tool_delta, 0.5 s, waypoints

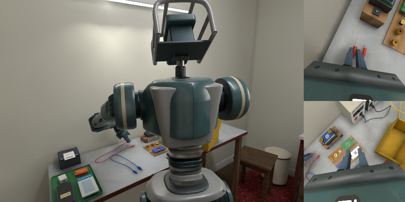R 143 392 1159, -1 88 48, 100 -1 4, 22. L -207 586 1193, 35 87 36, 71 0 -70, 10. Base. Camera 629, -1 23 97, 100 4 0

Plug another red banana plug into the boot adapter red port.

R500500500 L500531298515511478490 B500500500
